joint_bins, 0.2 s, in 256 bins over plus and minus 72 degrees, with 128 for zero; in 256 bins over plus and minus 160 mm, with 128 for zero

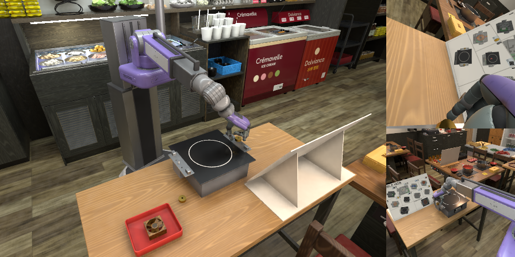R joints 14 83 132 32 -63 -63, 718 -64 111, 0 -2 -100, 77 63 -1, 17, tips 15 22 122, 15 73 123, 6 35 86, -9 31 78, -18 33 69. Torso joints 706. Base. Camera 1140 -760 668, -59 60 -54, 71 70 0

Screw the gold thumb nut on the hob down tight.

129 129 164 132 102 93 48 128 128 128 128 128 128 128 129 129 128 128 128 128 128 128 128 128 128 128
